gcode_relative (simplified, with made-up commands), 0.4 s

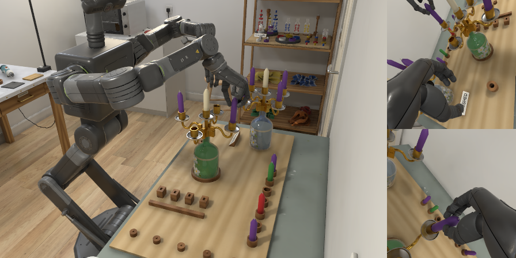R 554 -18 1100, 0 -1 -100, 94 34 -1, 11, tips 15 33 124, 24 57 125, 6 62 125, -10 43 56, -22 42 51. L 378 258 1056, 0 0 -100, -64 77 0, 45, tips 15 -16 124, 24 -76 125, 6 -77 125, -10 -40 66, -22 -39 59. Base. Camera 805 -1046 1571, -32 82 -48, 93 36 -2

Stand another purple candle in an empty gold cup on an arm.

T1 G91 G1 X-0.3 Y0.4 Z-9.0 A0.0 B0.0 C0.0 S0.0
